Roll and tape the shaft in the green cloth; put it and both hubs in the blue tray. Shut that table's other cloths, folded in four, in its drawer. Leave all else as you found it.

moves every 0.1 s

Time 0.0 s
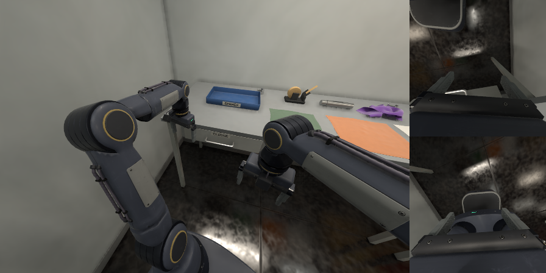C541 R545605298500600500584500445110e576538226 L478612372500600500416500555110e455543298 E533541

R500499499 L500499499
E491499
E467498
E434496
E400493
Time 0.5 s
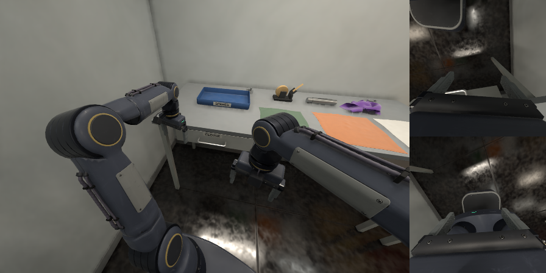C541 R536605302500600500589500455110e575538234 L462613368500600500411500545110e447543292 E527540

E374491
E362490
R501500499 E366491
E386493
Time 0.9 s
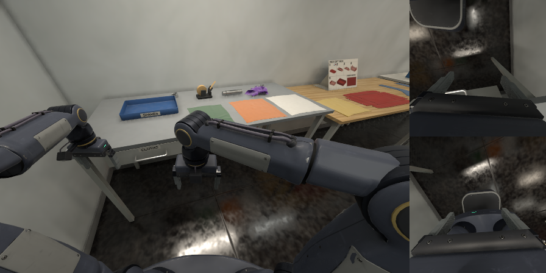C539 R492606307500600500600500507110e560539269 L394614326500600500400500493110e420544253 E496538

E418495
hold
hold
hold
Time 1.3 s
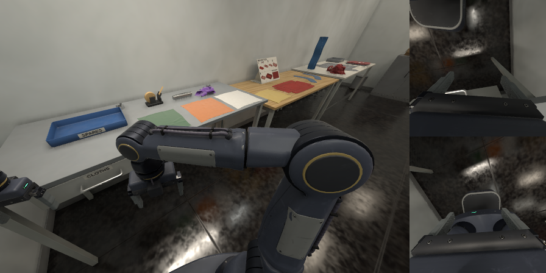C538 R470607301500600500594500534110e545540282 L370614292500600500406500466110e415544229 E480537

hold
hold
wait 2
E505507
E523529
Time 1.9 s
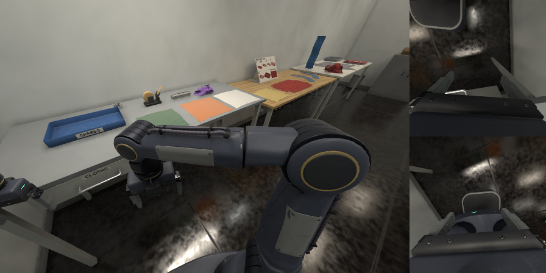C538 R470606301500600500594500534110e545539282 L370614293500600500406500466110e415544229 E480538

E547560
E566585
E571592
E558575
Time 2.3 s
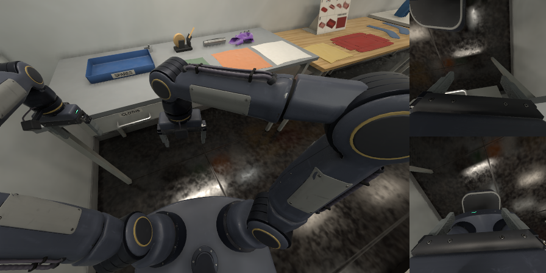C557 R490598310500600500600500509110e559531274 L392606327500600500400500491110e419536255 E495557

hold
hold
hold
hold
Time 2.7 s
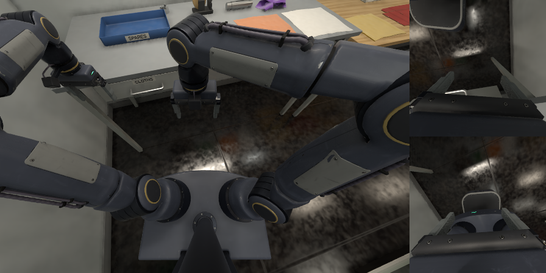C563 R497596313500600500600500501110e562529271 L401603338500600500400500499110e422534264 E500563

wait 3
R501498499 L501498499
R501495499e500496500 L501495499e500496500
R500490499e500490500 L501489499e500490500
R500484499e500484500 L501483499e500484500
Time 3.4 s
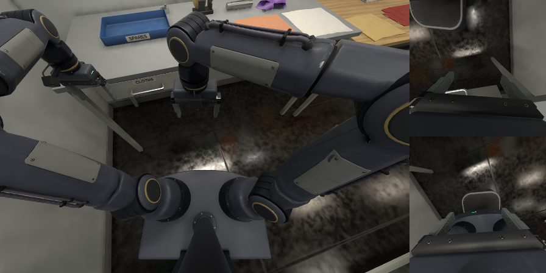C563 R497596313500600500600500501110e562529270 L401603338500600500400500499110e422534263 E500563

R501480499e500480500 L501479499e500480500
R501475499e500478500 L501475499e500478500
R501472499e500477500 L500472499e500477500
R501474499e500478500 L500473499e500478500
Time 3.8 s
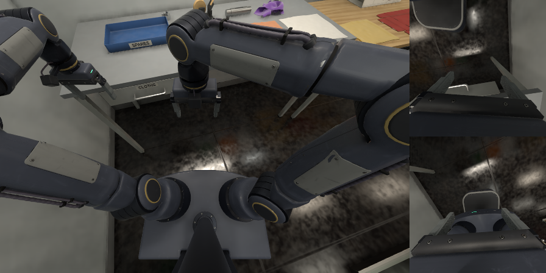C563 R497594313500600500600500501110e562529270 L401602338500600500400500499110e422534263 E500563

R501477499e500478500 L501476500e500479500
R501478499e500478500 L501478500e500478500
R501477499e500478500 L501478499e500478500
R501479499e500478500 L501478499e500478500
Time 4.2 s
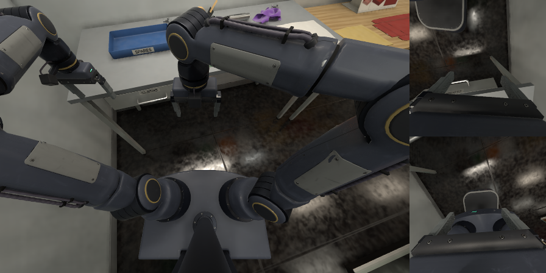C563 R497594313500600500600500501110e563529270 L401602338500600500400500499110e422534263 E500563

R501478499e500478500 L501477499e500478500
R501478499e500479500 L501478499e500479500
R500478499e500479501 L501478499e500479500
R500479499e500479501 L501478499e500479500
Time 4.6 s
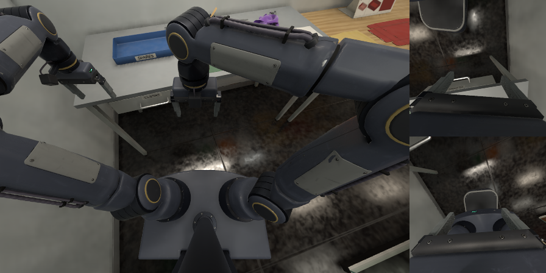C563 R497594313500600500600500501110e563529270 L401602338500600500400500499110e422534263 E500563

R501479499e500478500 L500478499e500478500
R501478499e500478500 L500478499e500478501
R501478499e500478500 L501478499e500478500
R501478499e500478500 L501477499e500478500
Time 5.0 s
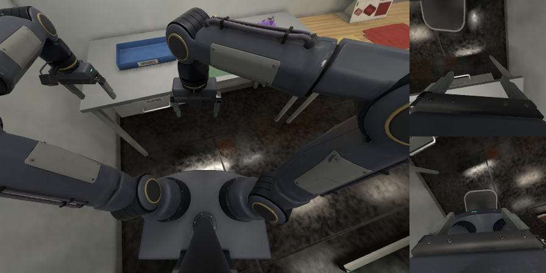C563 R497594313500600500600500501110e563529270 L401602338500600500400500499110e422534263 E500563

R501477499e500478500 L501477499e500478500
R501478499e500479500 L501477499e500479500
R501478499e500479500 L501478499e500479500
R501481499e500478500 L501480499e500478501
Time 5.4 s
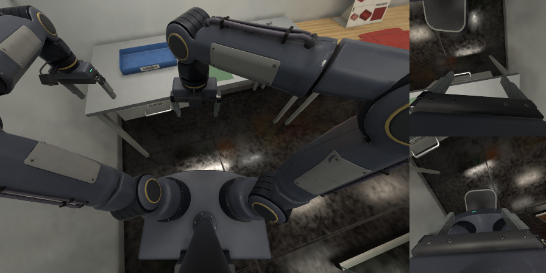C563 R497594313500600500600500501110e563529270 L401602338500600500400500499110e422534263 E500563

R501486499e500480501 L501486499e500480501
R501493499e499488501 L501492499e500488501
hold
hold
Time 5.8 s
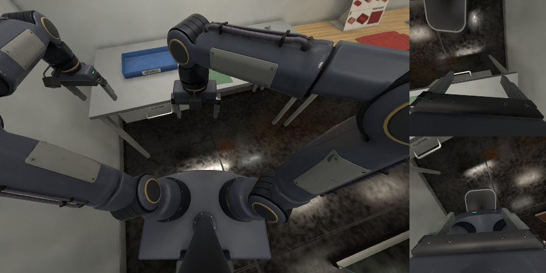C563 R497596313500600500600500501110e562529270 L401604338500600500400500499110e422534264 E500563

hold
hold
hold
B501499501
B506497502
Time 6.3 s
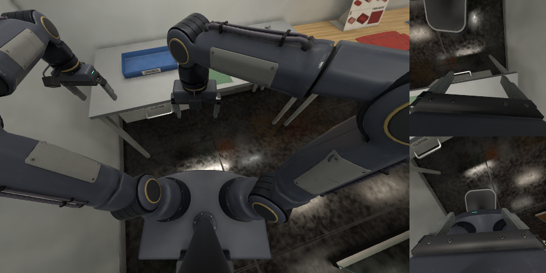C563 R497596313500600500600500501110e563529271 L401603338500600500400500499110e422534264 E500563

B514493505
B522489509
B530485512
B537482514
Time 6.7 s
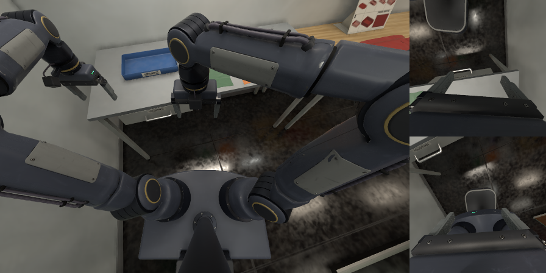C563 R497596313500600500600500501110e563529271 L401603338500600500400500499110e422534264 E500563

B543478517
B549475520
B554473521
B558472522
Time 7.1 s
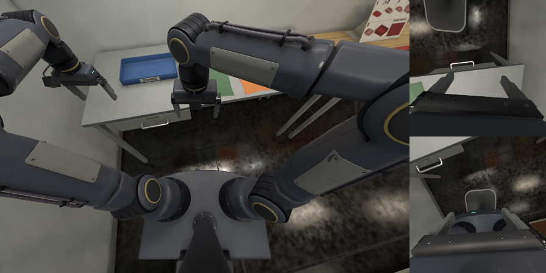C563 R497596313500600500600500501110e562529271 L401603338500600500400500499110e422534264 E500563

B563469525
B563469525
B567468526
B565468525
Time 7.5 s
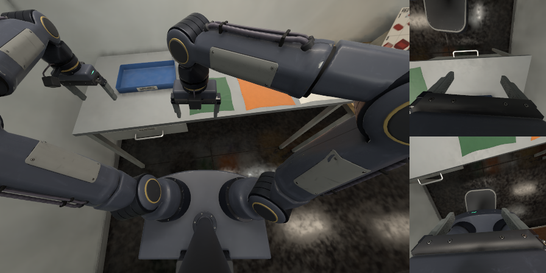C563 R497596313500600500600500501110e562529270 L401603338500600500400500499110e422534263 E500563

B565468525
B563469525
B561471524
B556472522
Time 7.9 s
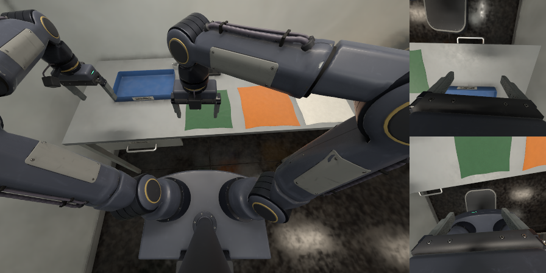C564 R497596313500600500600500501110e562529270 L401603338500600500400500499110e422534263 E500563

B551475520
B544478517
B539480515
B532484512
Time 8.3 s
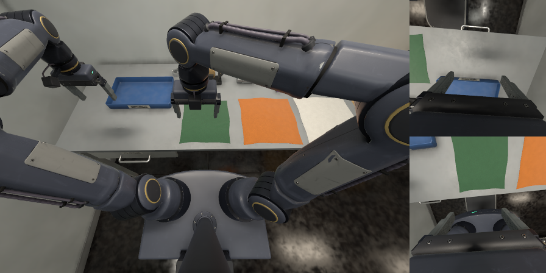C564 R497596313500600500600500501110e562529270 L401603338500600500400500499110e422533263 E500563

B525487510
B517491507
B508496504
hold
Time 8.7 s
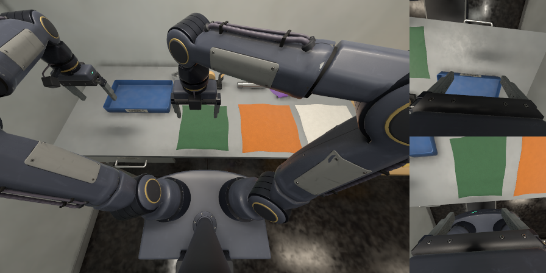C564 R497596312500600500600500501110e562529270 L401603338500600500400500499110e422533262 E500563

hold
hold
hold
R504500503500501500460
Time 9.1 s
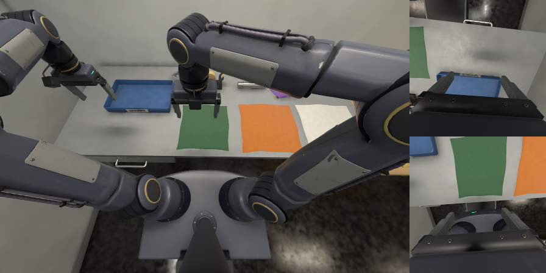C563 R497596313500600500600500501110e562529270 L401603338500600500400500499110e422534263 E500563

R508500506501503500500
R516502513501507501500
R523503520501510501500
R530504528501514501500
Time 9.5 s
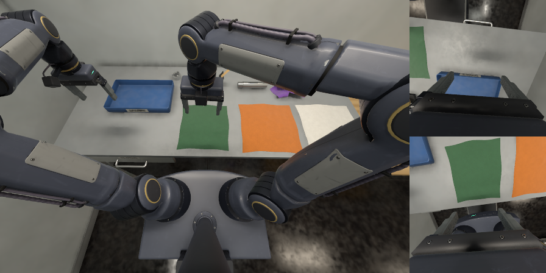C563 R503597319500600501600500492087e565529270 L401603338500600500400500499110e422534264 E500563

R534505533502515501500
R538505535502517501500
R537505535502516501500
R538505536503517501500
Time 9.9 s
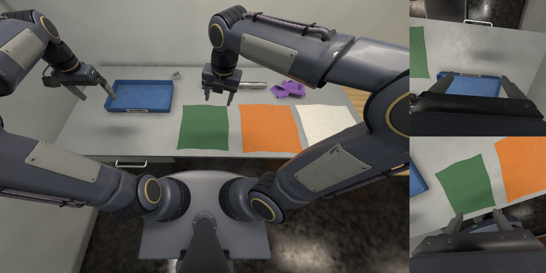C563 R517599333498600503595502469070e568530271 L401603338500600500400500499110e422534263 E500563

R536506535503516501500
R537505535502517501500
R538505536502517501500
R537505535503517501500
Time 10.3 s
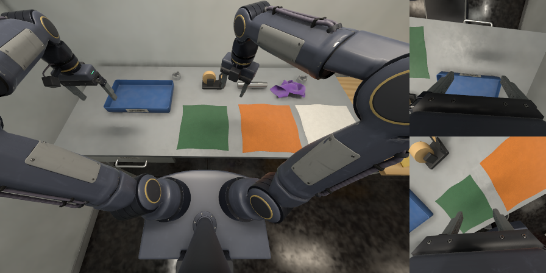C563 R533602349498600506585505447070e568531275 L401603338500600500400500499110e422534263 E500563

R537506534503517501500
R537505535502516501500
R537505535502516501500
R537506536502517501500
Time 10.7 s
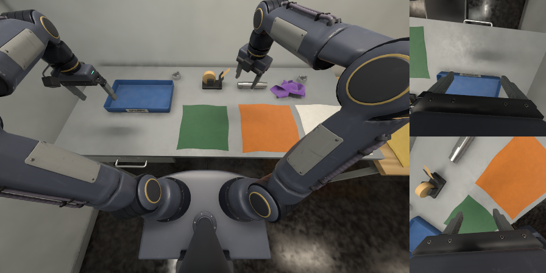C564 R548604364498600509569508428070e568534283 L401603338500600500400500499110e422534263 E500563

R537507535503517501500
R534509535503517501500
R532512536503517501500
R529518537502518502500
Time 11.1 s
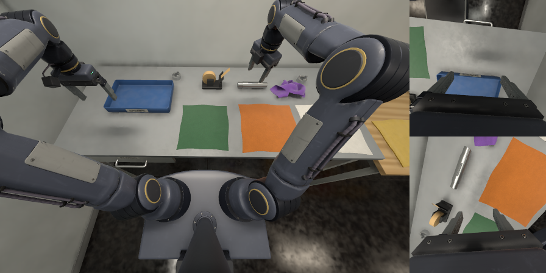C564 R562608379499599513549511414070e568539294 L401603338500600500400500499110e422534263 E500563

R525523536502518502500
R521529536503517502500
R517532535503517502500
R512535533503517503500
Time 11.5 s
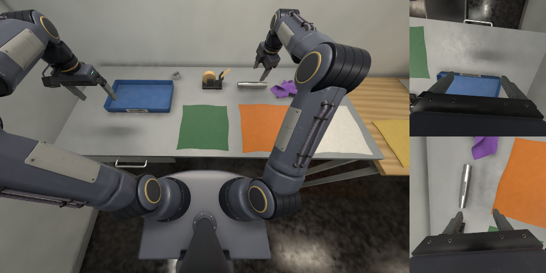C564 R571620395500599515525515404070e567550308 L401603338500600500400500499110e422533263 E500563

R510536532503516503500
R508533528503514502500
R506526523502511502500
R504517515502508501500
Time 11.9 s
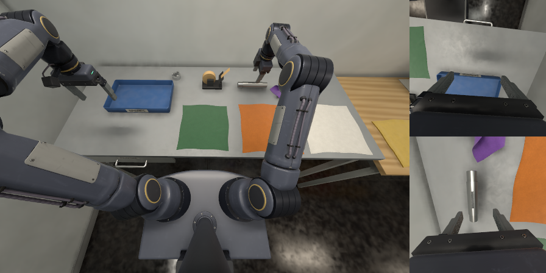C564 R575634407500598518505518402070e566562319 L401603338500600500400500499110e422533263 E500563

R503510508501505501500
R501504503
hold
hold
hold
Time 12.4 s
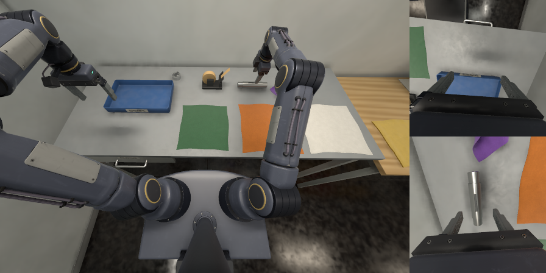C564 R575637409500598519500519402070e566566321 L401603338500600500400500499110e422533263 E500563

hold
hold
hold
R500498498
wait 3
R501503500500500500488
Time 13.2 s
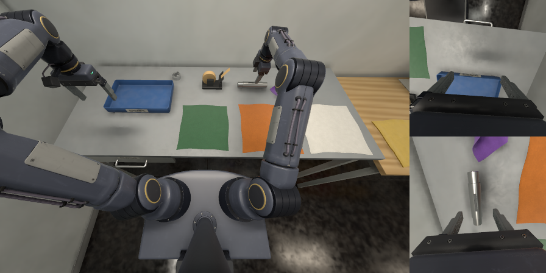C564 R575636409500598519500519402070e566565321 L401603338500600500400500499110e422533263 E500563

R501507501
R502514504
R502520505
R502524506
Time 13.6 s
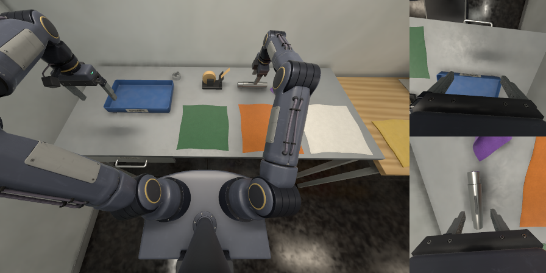C564 R576642411500598519500519402058e567569323 L401603338500600500400500499110e422533263 E500563

R501523506
R501520505
R502517503
R501515502
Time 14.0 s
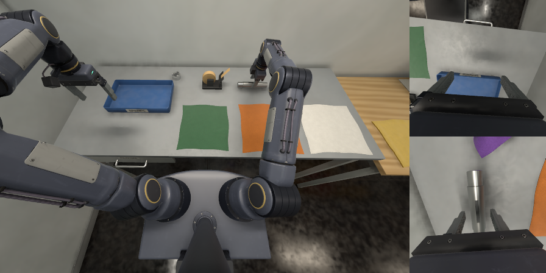C564 R576651413500598519500519402058e567575326 L401603338500600500400500499110e422533263 E500563

R500514502
R500512501
R501508501
R501504500
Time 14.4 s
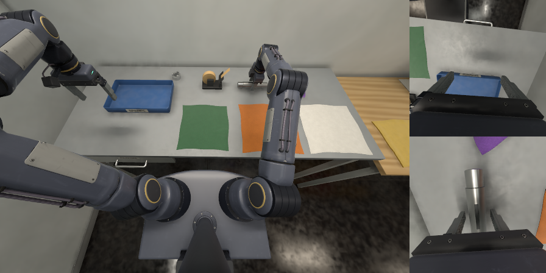C564 R576656414500598519500519402058e567578328 L401603338500600500400500499110e422533263 E500563

R500501499
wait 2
R500499499500500500460
R501499499500500500460
R501499499501500500460
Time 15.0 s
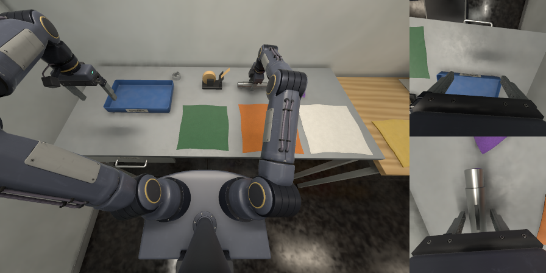C564 R576657414500598519500519402058e567579328 L401603338500600500400500499110e422533263 E500563

hold
R500499499500500500460
R500499498500500500460
R500499498500500500500
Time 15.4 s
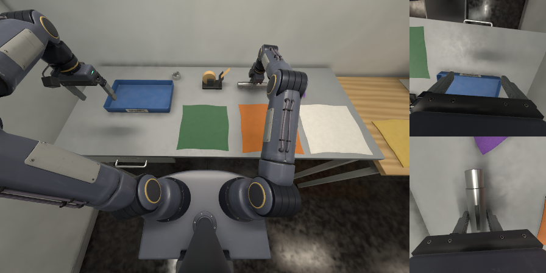C564 R577656414500598519500519402041e567578328 L401603338500600500400500499110e422533263 E500563

hold
hold
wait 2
R500495498
R500489497
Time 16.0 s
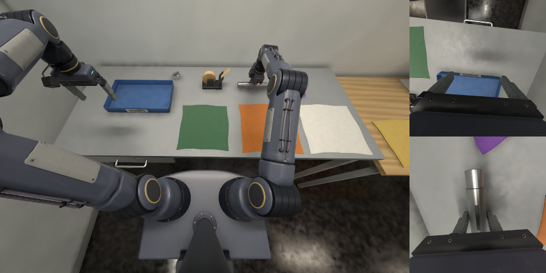C564 R576656414500598519500519402041e567578327 L401603338500600500400500499110e422533262 E500563

R500478496500499500500
R499465495501498499500
R496457492502498499500
R491457487501497499500
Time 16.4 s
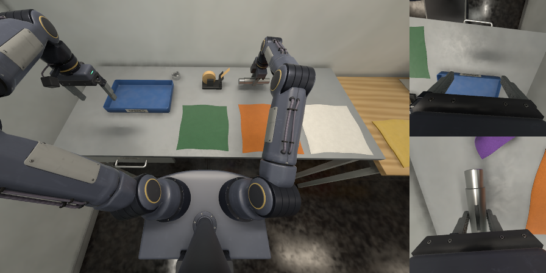C564 R575646411500598519503519402040e566572324 L401603337500600500400500499110e422533262 E500563

R488467484500493499500
R485477482499488499500
R480487478498484498500
R476489475499483498500
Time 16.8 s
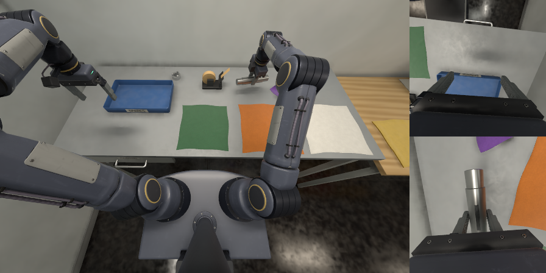C564 R568639404499599517521516404040e565562318 L401603337500600500400500499110e422533262 E500563

R473492472499483498500
R473492471498482498500
R472493471498482498500
R473493471498483498500
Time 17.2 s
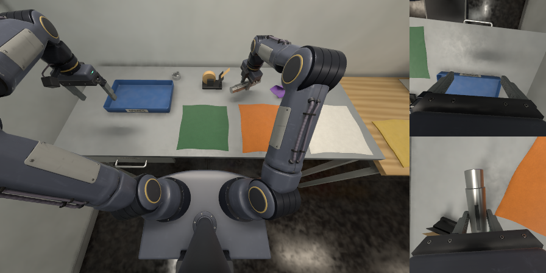C564 R557638392498599514546513412040e563553311 L401603337500600500400500499110e422533262 E500563

R473494471498483498500
R472493471498482498500
R472493471498482498500
R473493471498482498500
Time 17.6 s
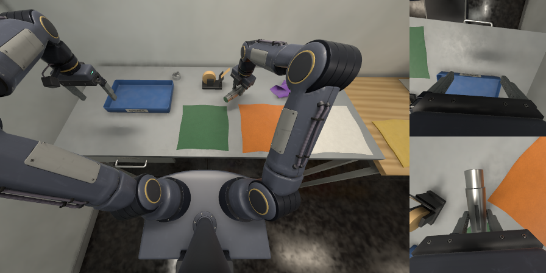C564 R546638380498599510567509427040e561547305 L401603338500600500400500499110e422533262 E500563

R474494471498483498500
R473493472498483498500
R473494471498483498500
R473494471498482498500
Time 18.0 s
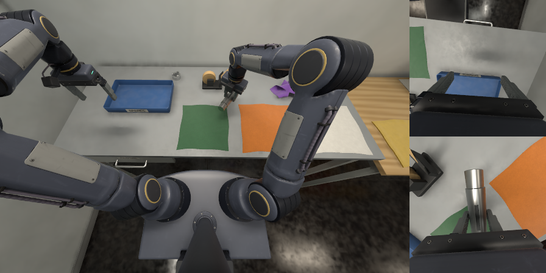C564 R534638369499600507584505446040e559542300 L401603338500600500400500499110e422533262 E500563

R473496470498482498500
R471498470498482498500
R469500469498483499500
R469501468498483500500
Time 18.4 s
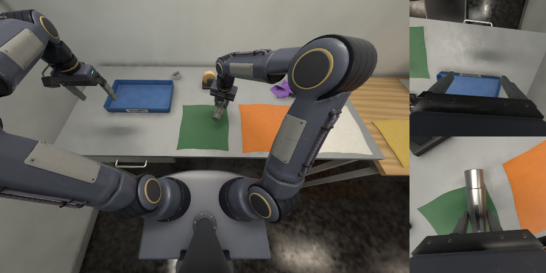C564 R522639357500600504595501469040e556540297 L401603338500600500400500499110e422533263 E500563

R468502467498482500500
R470503469498482499500
R474504473498484499500
R479504477498485500500
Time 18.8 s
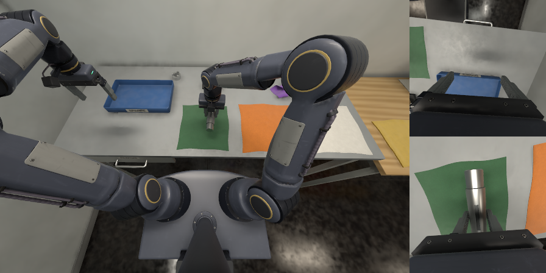C564 R510643345501600501600500494040e553539295 L401603338500600500400500499110e422533263 E500563

R485505482499490500500
R488506488500495500500
R493510492500498500500
R497513495
